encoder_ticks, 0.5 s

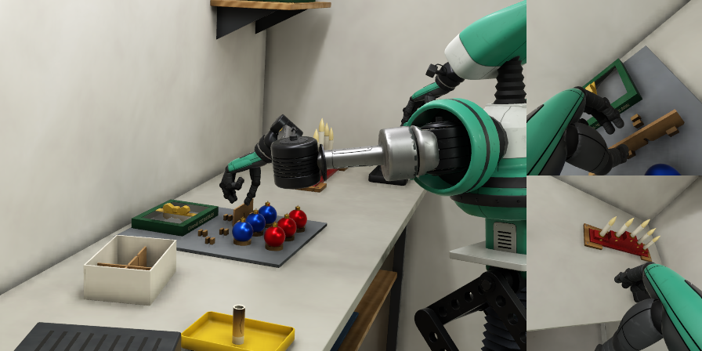R joints -3 124 25 124 95 -55 54, 471 -239 237, 0 0 -100, 100 0 0, 96, tips 15 -12 123, 21 106 124, 4 106 125, -13 107 122, -28 104 102. L joints 84 53 -78 97 42 -81 76, 611 278 76, 6 4 -100, -86 -50 -7, 21, tips 15 -28 124, 24 -65 125, 6 -65 125, -10 -41 66, -22 -39 60. Torso joints 234. Base. Camera -927 1533 609, 74 -64 -23, -65 -76 4
2015,3463,2335,3461,3129,1421,2660,96,15,-12,123,21,106,124,4,106,125,-13,107,122,-28,104,102,2999,2648,1159,3156,2524,1128,2916,21,15,-28,124,24,-65,125,6,-65,125,-10,-41,66,-22,-39,60,234,0,0,2048

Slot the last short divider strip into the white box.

2015,3463,2334,3461,3129,1421,2660,96,15,-12,123,21,106,124,4,106,125,-13,107,122,-28,104,102,2973,2648,1151,3156,2497,1152,2938,6,15,-35,124,24,-55,125,6,-58,125,-10,-41,65,-21,-39,60,234,0,0,2048
